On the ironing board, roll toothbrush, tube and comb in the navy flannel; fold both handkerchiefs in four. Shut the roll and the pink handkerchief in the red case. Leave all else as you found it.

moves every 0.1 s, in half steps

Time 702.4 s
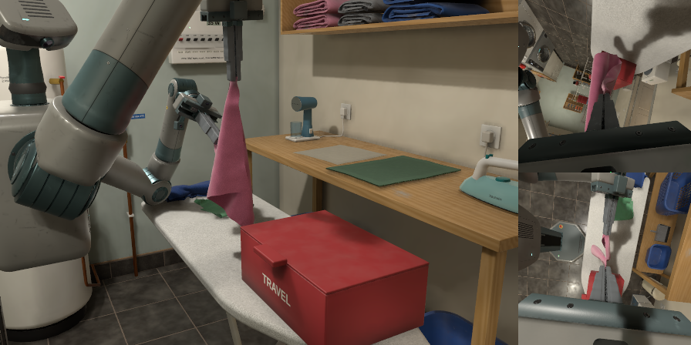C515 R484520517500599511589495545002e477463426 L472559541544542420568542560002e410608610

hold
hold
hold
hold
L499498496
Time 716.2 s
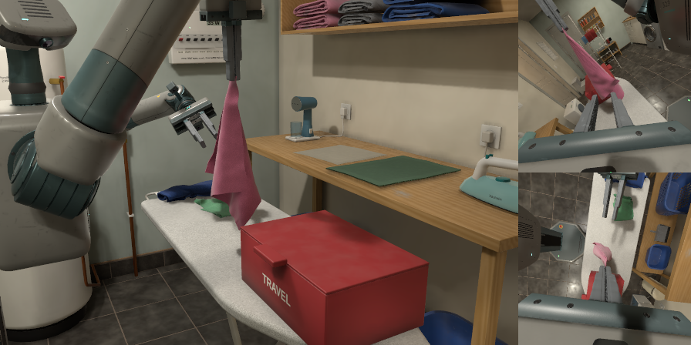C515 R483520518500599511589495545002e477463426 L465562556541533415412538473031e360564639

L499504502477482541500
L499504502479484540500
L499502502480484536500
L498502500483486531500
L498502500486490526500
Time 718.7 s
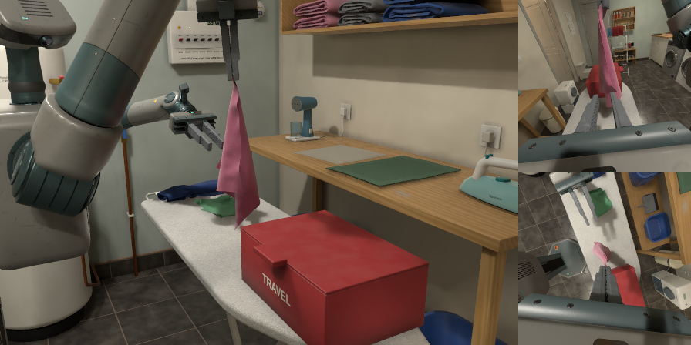C515 R484520518505599509600495495002e471458427 L470566554550533420415500447028e359560639

R499498496500538500500 L510504489500492500497
R499498496500538500500e496498507 L512502489500492500500
R497498497502536500500 L510502489502494500500
R499498496502536500500e502502508 L512502489502494500500
R499498496500536500500 L511504487502494500500
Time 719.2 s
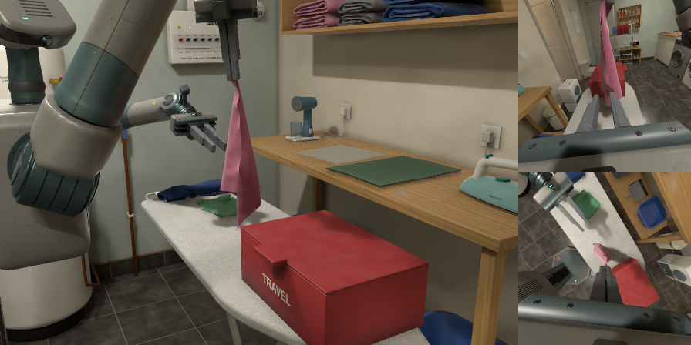C515 R484520518508599508595495470002e470458427 L472566553554533423418500443025e360560639

R499498496500536500500e503502512 L511504487500492500500
R499498496500536500500 L510504489500492502500
R499498496500536500500e509504510 L510504489500492502500
R499498496500536500500e511506512 L510502489502492500500
R499498496500536500500 L511504487502492500497
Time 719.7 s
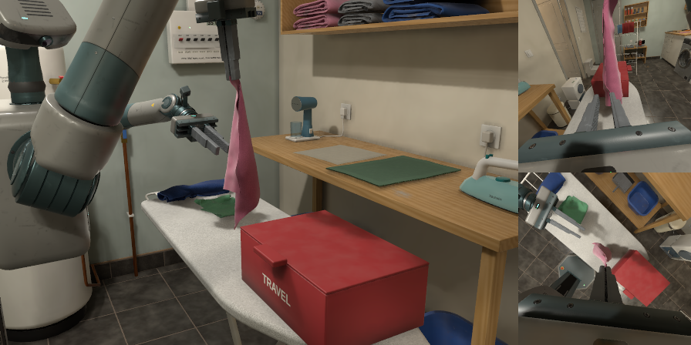C515 R484519518509599506585495448002e470458429 L474568551558533426421500438025e361559639

R499500496500536500500 L512504489502492500500
R499500496500536500500 L510504489
R497498497500534498500e498500511 L508502490500494500500
R497498497500530498500e511508510 L508502490500494502500
R499498496500524500500 L506502492
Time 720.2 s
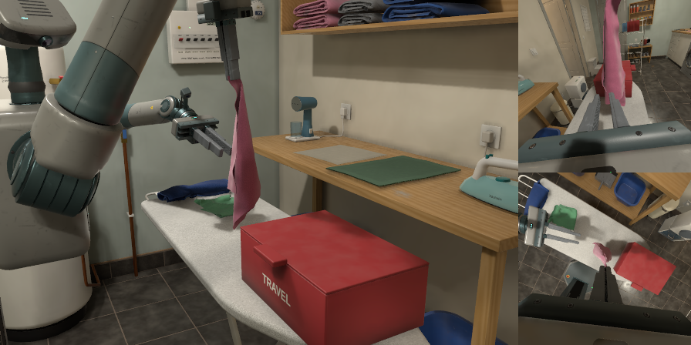C515 R483519518511599503571494430002e469457430 L476569549561534428424500435022e362558640

R501500496500518500500 L506500492502496501500
R499498496
R497498497 L501498496
hold
hold
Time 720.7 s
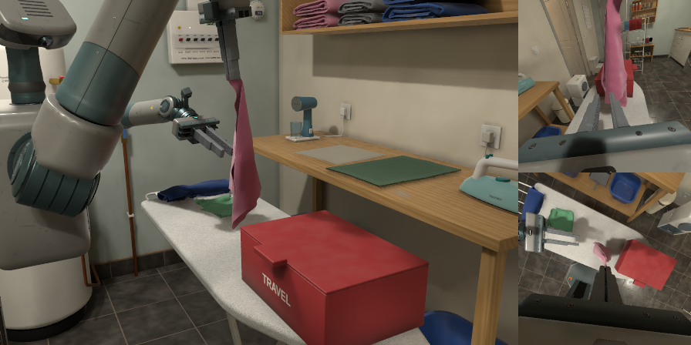C515 R484520518511599502567495426002e470458431 L477569549562535430425500434022e363557640

hold
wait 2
R499498494
hold
hold
R499498494
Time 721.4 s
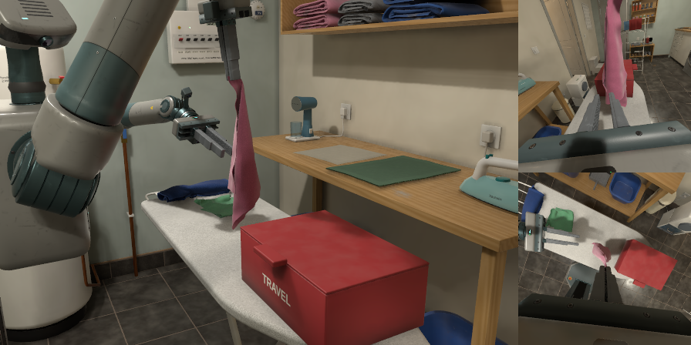C515 R484520517511599503567495426002e470458431 L477569549562535430425500434022e364557640

hold
hold
hold
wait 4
L501500494
L503500489
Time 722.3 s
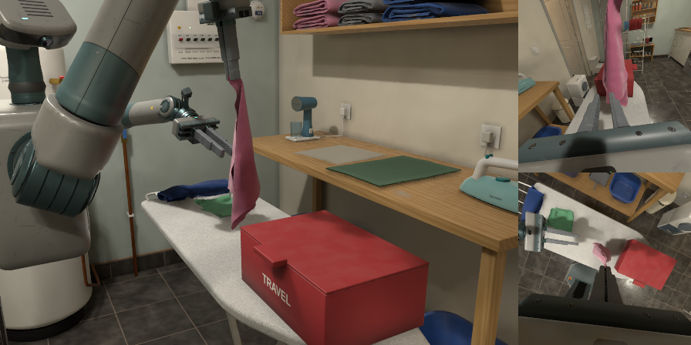C515 R484520517511599503567495426002e470458430 L477569549562535430425500434022e364557640

L508502482500500498500
L511502477
L515504470
L519506467
L520508464
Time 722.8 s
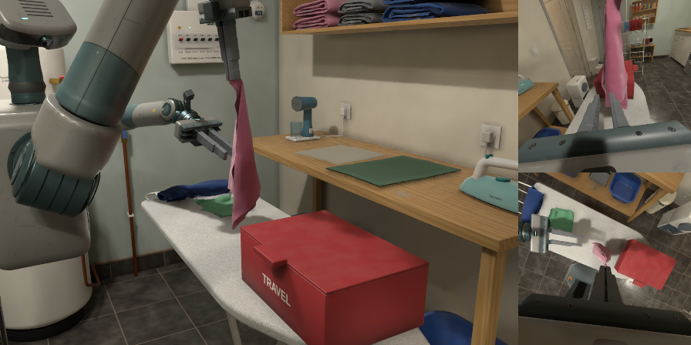C515 R484520517511599502567495426002e470458430 L479570546562534429425500434022e368558639

L520508464
L520508464
L522508464
L525510465
L525510467
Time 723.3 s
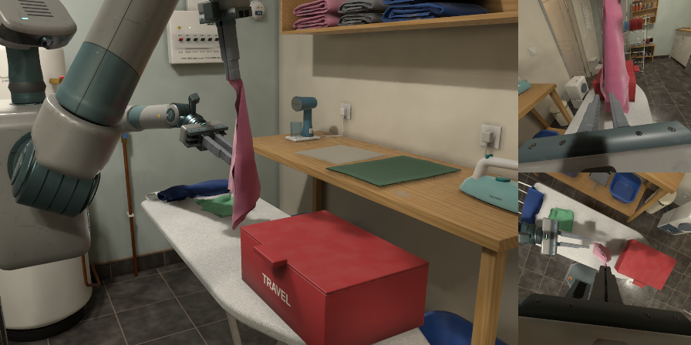C515 R484520517511599502567495426002e470458431 L484572539562534429425500434022e377558639

L524512470498498500500
L520510473
L516508480
L511504485
L506502490
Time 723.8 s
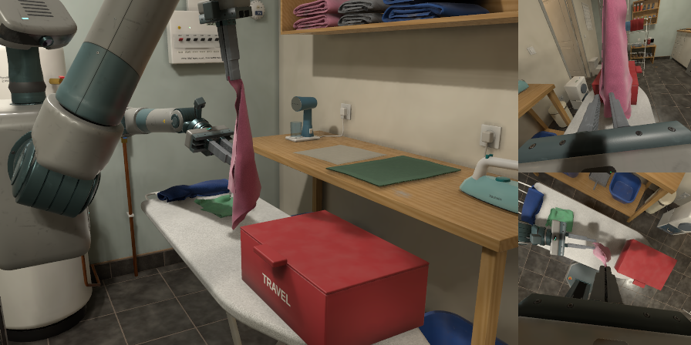C515 R484520517511599502567495426002e470458431 L488574534562534429425499434022e383559638

hold
L501500496
hold
hold
L499498496
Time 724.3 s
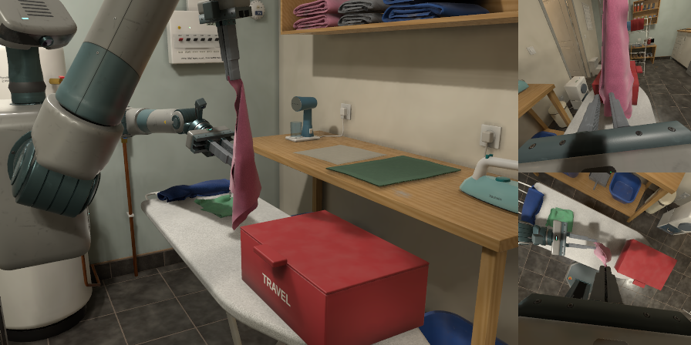C515 R484520517511599502567495426002e470458431 L489574534562534430425499433022e384560637

hold
hold
hold
L501498496502500500493
L503498495502500500487
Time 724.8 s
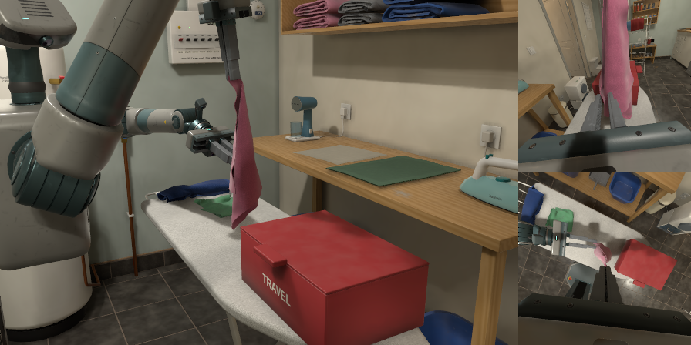C515 R484520517511599502567495426002e470458431 L489574534563534430425500434008e384560637

L505498495
L507498494500500500495
L507498494
L505498495
L503498495
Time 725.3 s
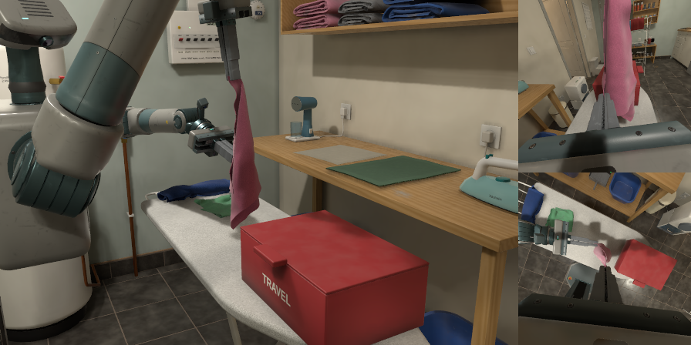C515 R484520517511599502567495426002e470458431 L490574533562534430425500434002e385560637

hold
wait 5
R498500492502496500500 L494496499502502501500
R499500488502490500500 L489494505507502502500
R499502480502484500500 L480490511512504507500
R498504474502476500500 L473486515519504510500
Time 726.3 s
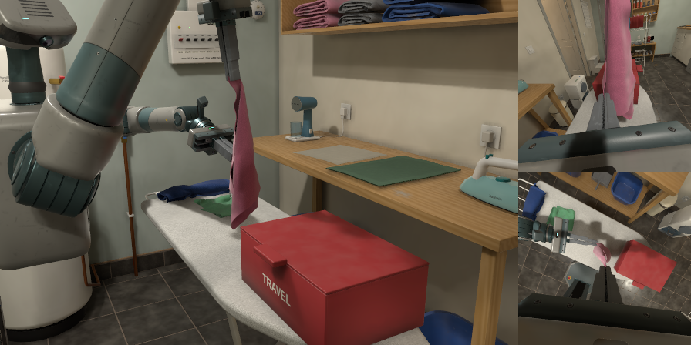C515 R483520516511599504570495428002e471458429 L489574534561537430425501434002e385558637

R498506466502470500500 L465482519524504513500e491450504
R497510462502462500500 L458478522526506514500e491444504
R496510460502460500500e525512469 L454476523528506516500e490440502
R496512460503458497500e532524453 L452472524529506518500
R495516462503458497500e532528453 L452470524531508517500
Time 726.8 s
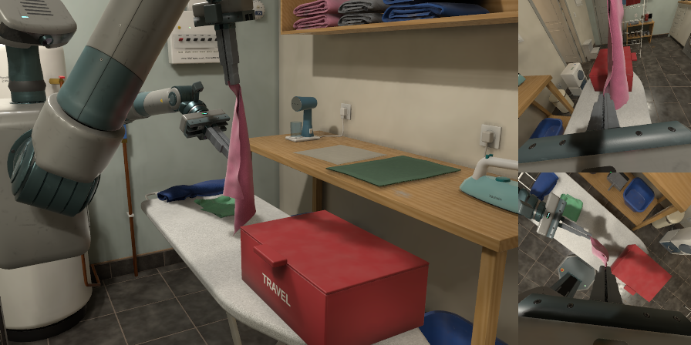C515 R483522510510599507585495447002e475461420 L482570539555554436422504437002e382548638

R495518462504458499500e536532452 L452468524531508517500
R497520464502458500500 L454466521531508517500
R496520466502456500500 L455466519531506519500
R494522468502456500500 L455464517531506519500
R495524470503456497500 L454462515531506517500
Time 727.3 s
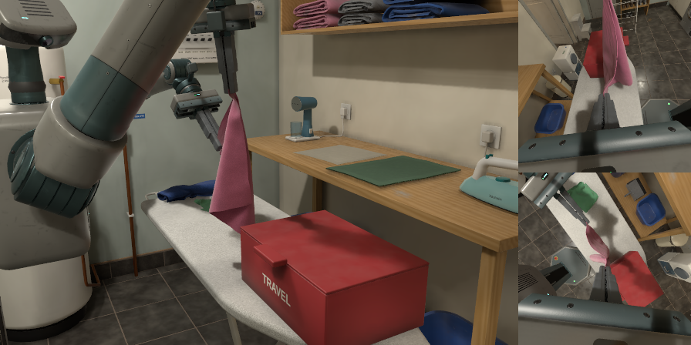C515 R483526504509599512596495474002e482467411 L473564544544572447419507442002e383536637

R493526473503458497500 L456458513531506517500
R494528475503458497500 L455456511531506517500
R492530477502458500500 L457454508531508517500
R491532480502458500500e531534476 L457454508531508517500
R491532480502458500500e530534478 L459454508531508517500
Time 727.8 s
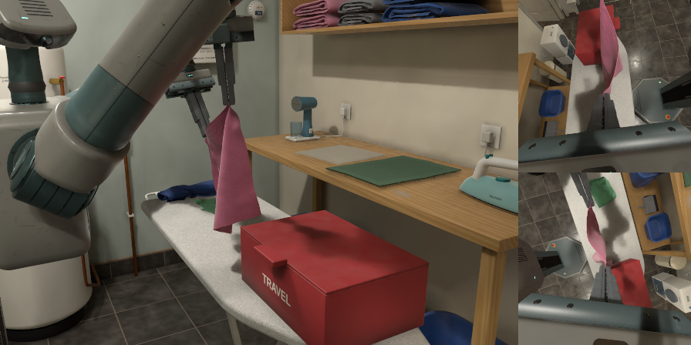C515 R482532499506599516600494503002e488473404 L464556547533586461415509448002e388523633

R489532482502458500500e528534479 L458454506531506517500
R489532482502456500500 L458454504529506518500
R490534484502458500500 L459452502529506518500e528426462
R490532486502460500500 L461456501528506516500
R491528488502466500500 L465460500526506514500
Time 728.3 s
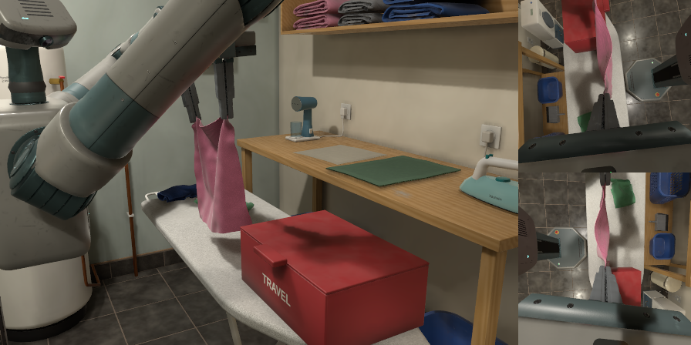C515 R480538496502598518596493529002e494480400 L457548548523595476412509453002e393509627

R492522492501472498500 L471468501519504512500
R494516493501480498500 L480474501514504509500
R495510497502488500500
L492492500505502503500
L496496499502500501500
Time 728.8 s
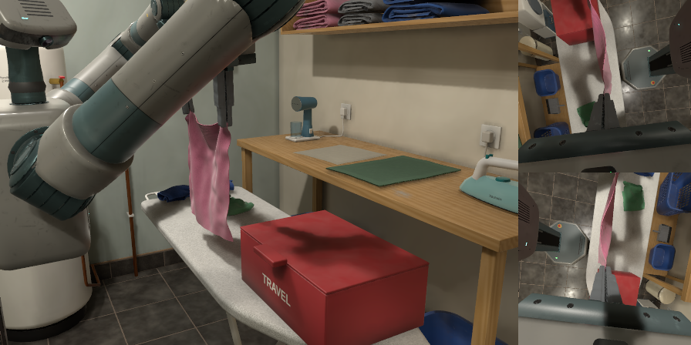C515 R479542495500598520590492544002e496484399 L453542548515598488410509456002e396502622

hold
hold
hold
hold
L498498500
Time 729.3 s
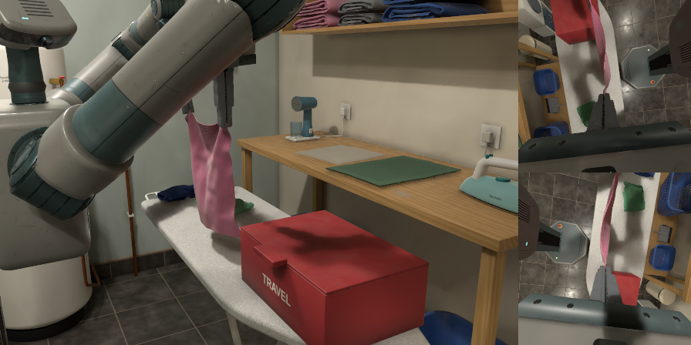C515 R479542495499598520589492544002e496484399 L453542548515598488411508456002e396502622

R496498501
L496500501
hold
hold
L498498499
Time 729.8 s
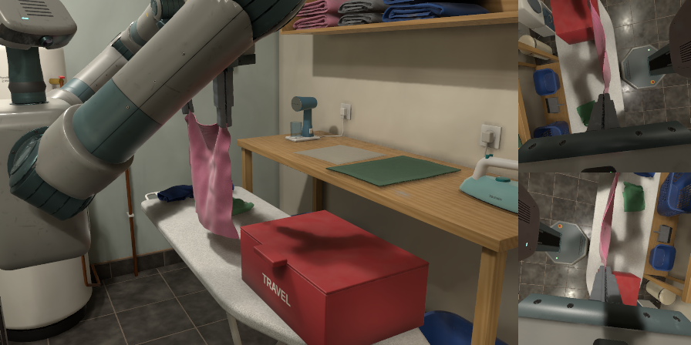C515 R479542495499598520590492544002e496484399 L453542549515598488411508456002e396502622

hold
hold
hold
hold
hold
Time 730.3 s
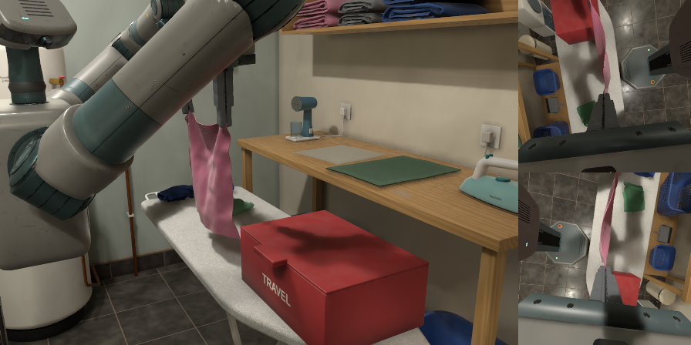C515 R479542495499598520590492544002e496484399 L453542549515598488411508456002e396502622

hold
hold
hold
R498504500498500499500 L496504501
R496510501 L495510503
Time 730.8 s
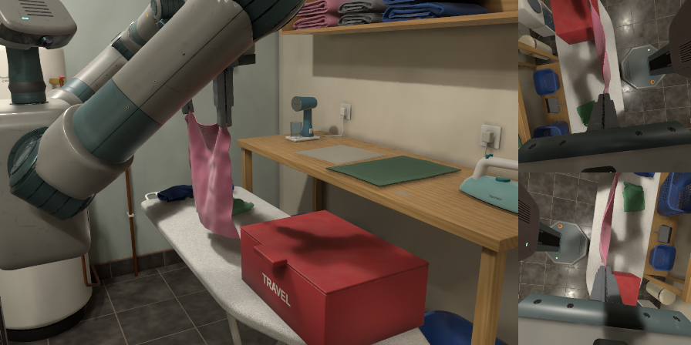C515 R479542495499598519590492544002e496484399 L453542549515598488411508456002e396502622

R495518503496500499500 L492518508500500502500
R493526506494500499500 L491526513501500504500
R492534508489500498500 L489534515501500506500
R492542508487500497500e505494540 L489542515501500506500
R495546505487500499500e507498539 L491546513501498506500
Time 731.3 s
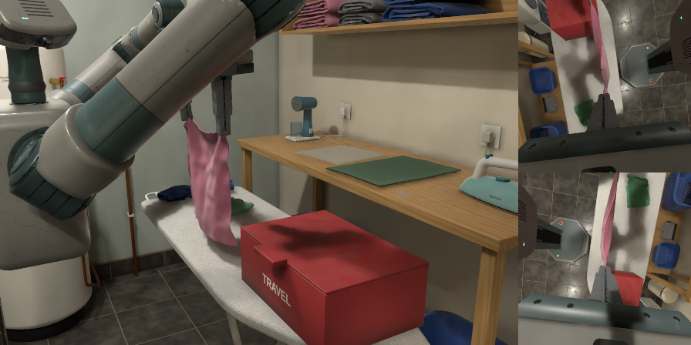C515 R478548497500599514589494544002e497483405 L451548551513599489410506456002e395506624

R499548504490500500500e512506532 L496548509501498506500
R507548504493500504500e519516526 L504548507499500506500
R516546506 L514546509499500506500
R523542509497500505500 L523542511499500506500
R528540512497500505500 L528540512497500505500
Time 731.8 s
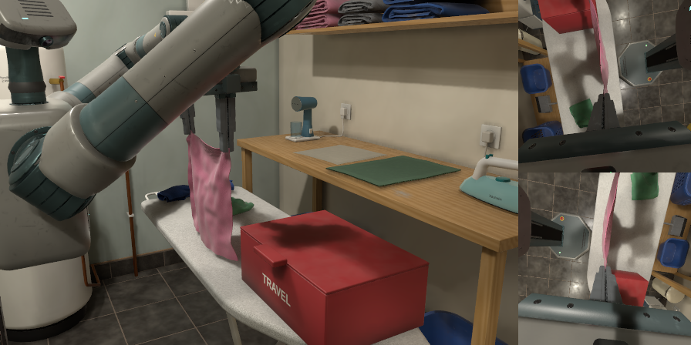C515 R479557498499600509590497544002e500485410 L452557553509599489410503456002e397511626

R528538514497500505500 L530536513497500505500
R530536515499500504500 L530536515
R533534517499500504500 L530534515499500504500
R533532517499500504500 L533532517e518520500
R535530516 L535530516499500504500e518520500
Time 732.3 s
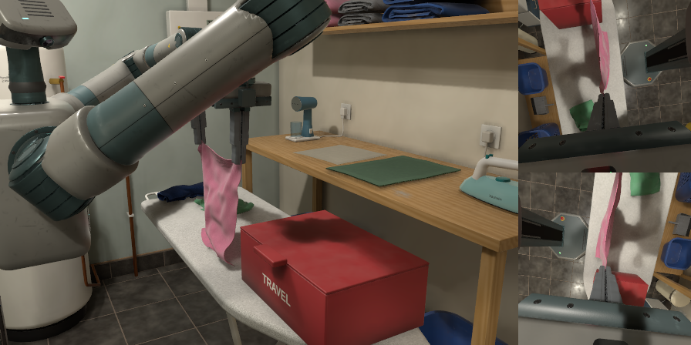C515 R486565501495600507590501544002e505491413 L459565557505599487410499455002e401516627

R537528518499498502500 L537528518e518520500
R537528518499500502500 L537526518497500503500e520522499
R537528518497500505500 L537526518
R537528518 L537528518499500502500
R537528518499500504500 L537528518499500502500
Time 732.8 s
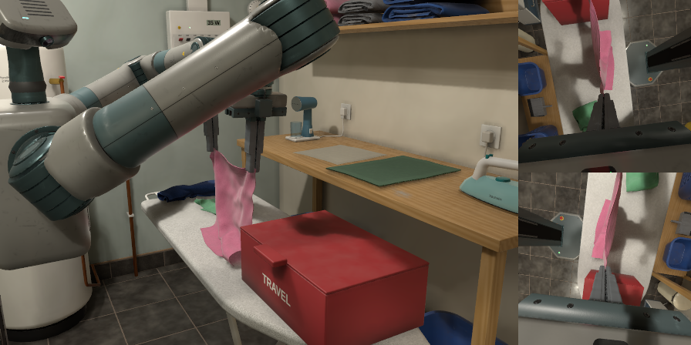C515 R494571505492600506589505545002e509496417 L467571560503599485411496455002e404520627

R537528516499500502500 L537530518499500504500
R537528516499500502500e514524523 L535530516
R535530516499500502500e512522526 L535530516499500504500
R535530518499500502500 L535530518
R535530518499500504500 L535528518499500502500
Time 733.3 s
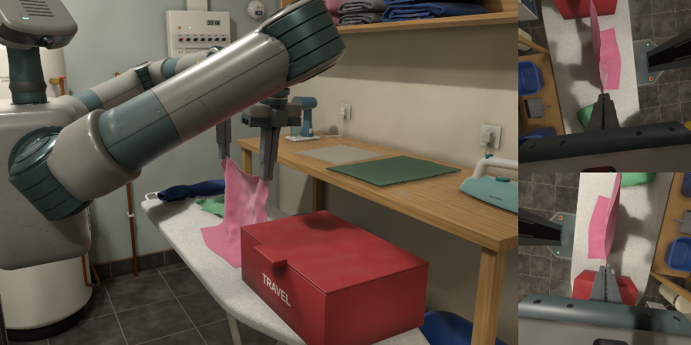C515 R502577509490599504589507544002e511501421 L474577564500599484411493456002e409525626

R537530518 L537528518499500502500
R537530516499500502500 L537530516499500502500
R535530516499500502500 L537530516499500502500
R535530516499500502500 L535532516499500502500
R535532516499500502500 L533532517499500502500
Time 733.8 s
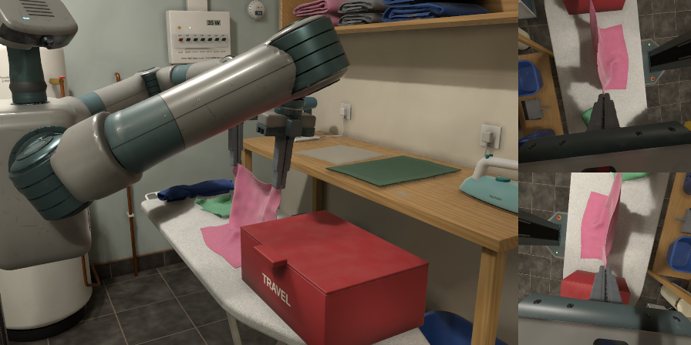C515 R509583513487599503589510544002e514506426 L482583568497599483411490456002e413529625

R535532516499500502500 L533532517499500502500
R533534517499500502500 L533532517499500502500
R533534517499500502500 L533534517
R532534515 L533534517499500502500
R530530513500500502500 L530532513
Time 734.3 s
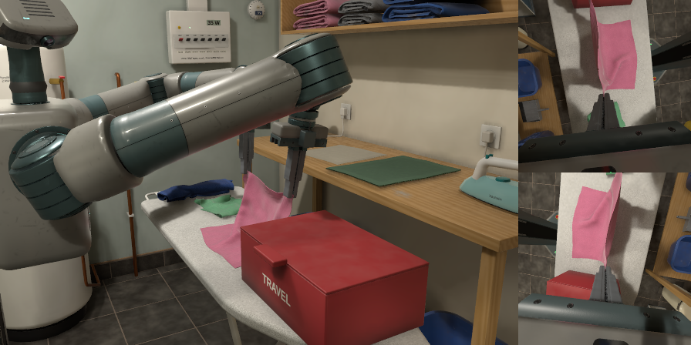C515 R516590516485599502589513544002e516512431 L489590571495598482411488456002e417533623

R526526512500500502500 L526528512e524512488
R521522509 L520520507500500502500
R514516507 L514514507
L507508504
hold
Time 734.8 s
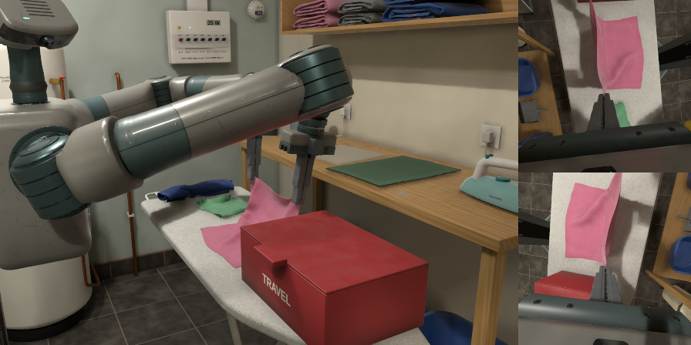C515 R521594518484599502589514544002e518516433 L493594573494598481411486456002e420535622

hold
hold
hold
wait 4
R495494497 L495494497
R493490496e497492503 L493490496
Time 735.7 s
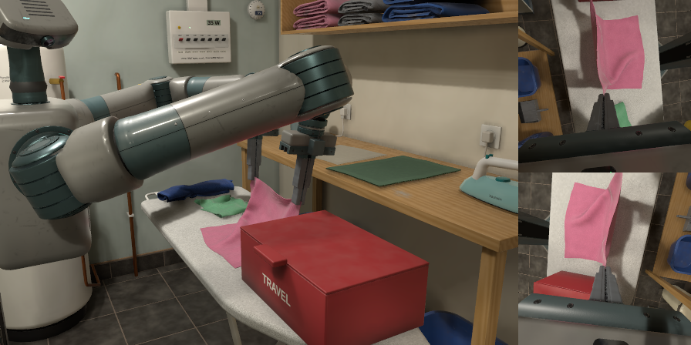C515 R521595518484599502589513544002e518516433 L493595573494598481411486456002e420535622

R488484493 L486484493
R483478490500500498500 L482478492501500498500
R478472487501500498500 L475470490
R474468486501500496500 L471466489501500496500
R472466484 L468464487
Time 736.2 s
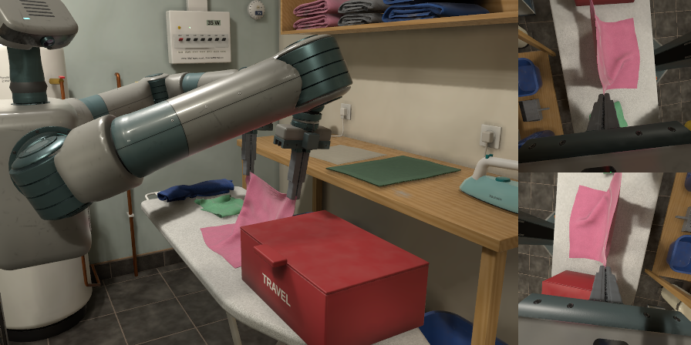C515 R517590516486599502589512544002e516512431 L489590572496598482411488456002e418533623

R470464485501500498500 L468464487501500498500
R469462483501500498500 L468464487501500498500
R469464483501500498500 L470462487
R469462483501500498500 L470462485501502498500
R470462485501500498500 L470462485
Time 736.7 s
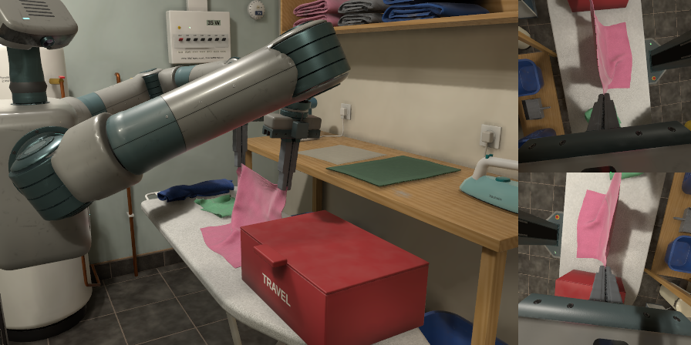C515 R511583513488599503589510544002e514507427 L484583570498599483411490456002e413529625

R470464485501500498500 L470464485501500498500
R469464483501500498500 L470464485501500498500
R469464483501500498500 L467464483501500498500
R469464483501500498500 L467464483
R470464485e487474487 L469462483501500498500
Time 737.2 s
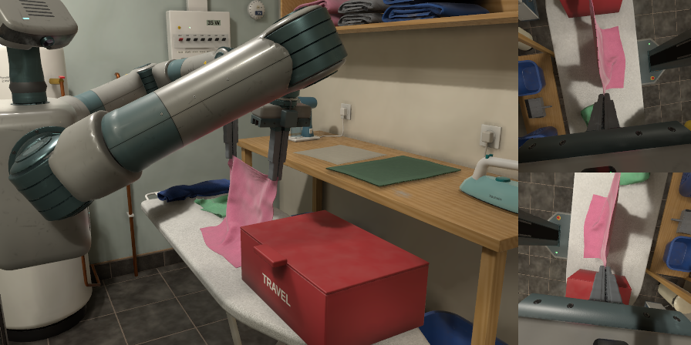C515 R506576511490599505589507544002e512503423 L478576567499599484411492456002e410525626

R468464485501500498500 L469464483
R470464485 L469464483501500498500e484476502
R467464483501500498500 L468464485
R469464483501500498500 L470464485501500498500
R472466484 L470468485501500498500
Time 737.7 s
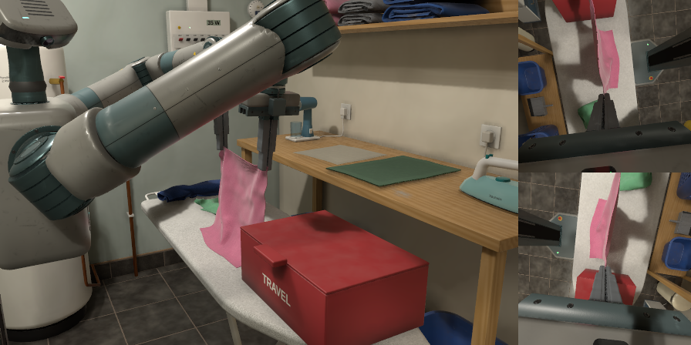C515 R500569508491599506589505544002e509497419 L472569564501599485411494456002e407521626

R481482490501500498500 L481482488
R493500496 L493500496
R504520501 L507520502
R514532507498500500500 L516532506
R519538510 L518538508
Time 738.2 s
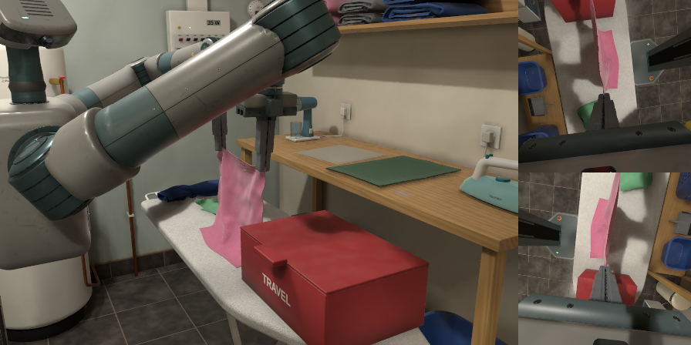C515 R500571508492600506590505544002e509497419 L472571564502599485411495456002e406521626

R521540509 L519538510
R520540507500500502500 L519538510500500500500
R520538507500500502500 L521538509
R523538509 L523538509499500502500
R523538511499500502500 L523538511
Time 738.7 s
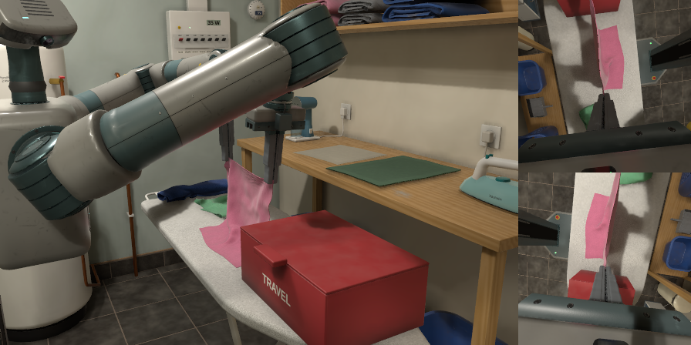C515 R504579510491599505590506544002e512502421 L476579566501599485411494456002e408526627

R524536513e511524522 L524536513499500502500
R524536513499500502500e510524524 L524536513
R524534513499500502500e510524522 L526534512499500502500e517518496
R523536511 L525534510
R526536512499500502500 L525534510499500502500
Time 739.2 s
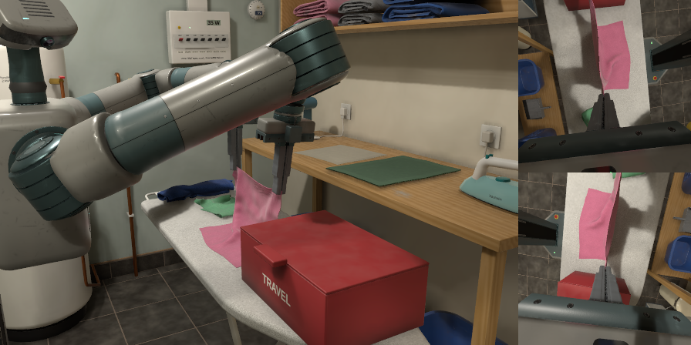C515 R509587513489599504589508544002e514507425 L481586569499599484411492456002e411530626

R525536510 L525536510
R528534512499500502500 L526536512
R525534510 L526534512500500502500
R523530511 L523532511
R519528510500500502500 L519528510
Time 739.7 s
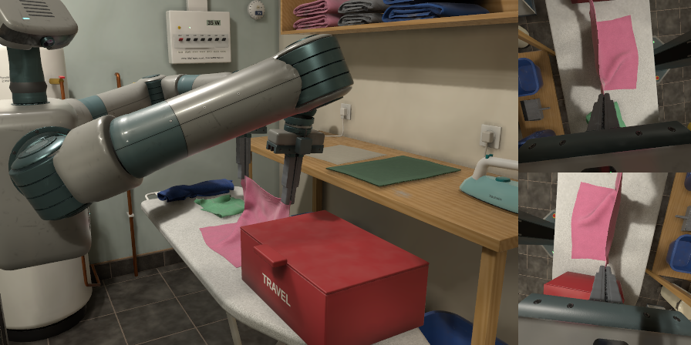C515 R514594515487599503589510544002e516512429 L487594571497599483411490456002e415534625

R516522506 L514522507
R512516505 L512514505498500500500
L507508502
hold
hold
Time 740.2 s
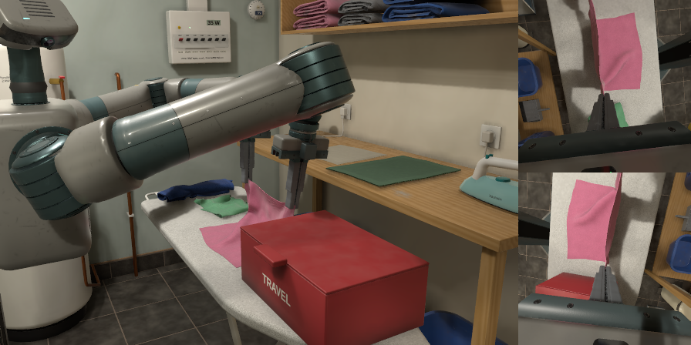C515 R517596516487599503589511544002e517515430 L489596572497598482411489456002e416536625

hold
R495498497500500498500 L495498497502500500500
R490498494 L490498494
R484500492501500496500 L486498491503500497500
R476500487501498494500 L479500489505500495500
R472502484502498491500 L473500484506500492500
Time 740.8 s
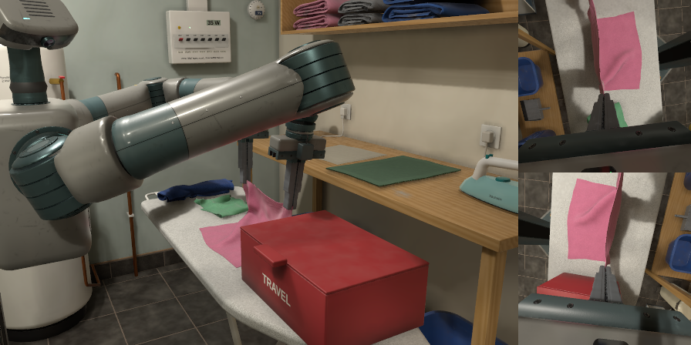C515 R515597516488599503589509544002e517514429 L488596572498599484411491456002e415536625

R467502483502498489500e493480489 L469502483508500492500
R465504482501500487500 L467504483508500492500
R463506482503500487500 L467506483508500492500
R462508480503500487500 L467508483508500492500
R464510480503500489500 L467510481508500490500
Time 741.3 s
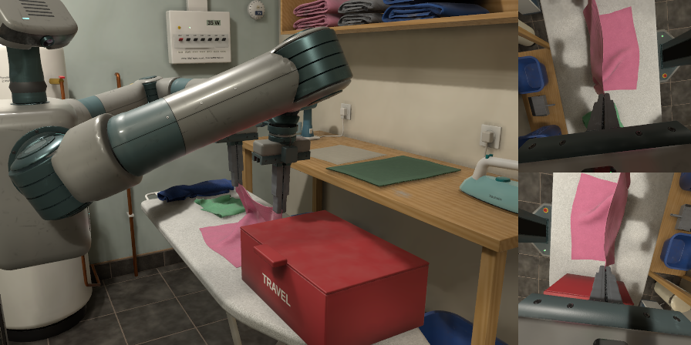C515 R508598512497600505590501545002e515509427 L481598568504599490411499455002e411535627

R467512481505500488500 L469512483508500490500
R467516481506500490500 L469516483506500490500
R467520483506500490500 L470518485506500490500e483500508
R467522483506500490500 L472522484505502488500
R470524485505500488500 L472522484505502488500
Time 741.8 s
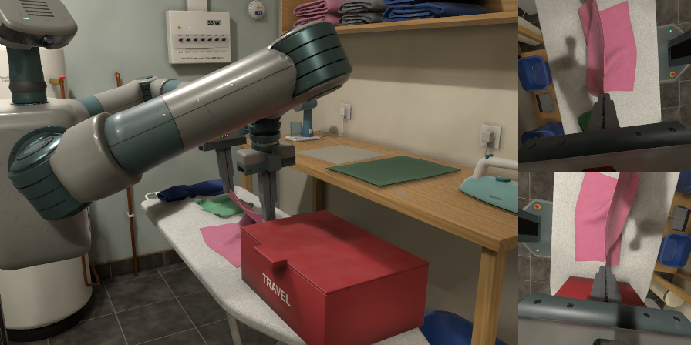C515 R502601509504600508589492544002e515508424 L476601566511599495411508456002e408535629

R470524485505500488500 L473524484503500489500
R470524485505500488500 L472524486504500491500
R470524485504500491500 L474526486504500491500
R472526484504500491500 L474526486506500490500
R472528486504500491500e501502512 L474528486506500490500
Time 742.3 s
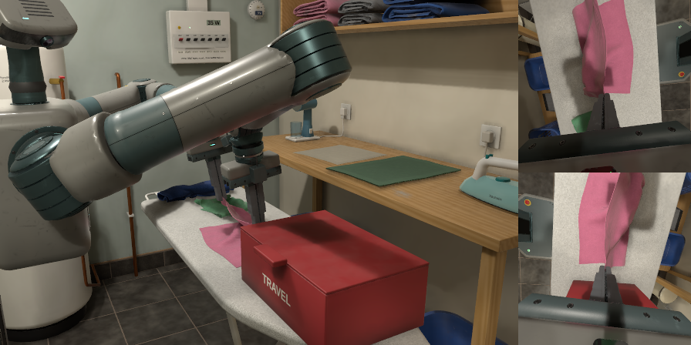C515 R496607506512599511589484544002e515507425 L471606563518598498411515456002e405537630

R474530488506500490500e501504514 L476530487506500490500
R474530488506500490500 L476530487504500491500
R476530487506500490500 L478530487504500491500
R474530488504498491500 L478530487504500491500
R476532487504498491500 L478532487505500488500
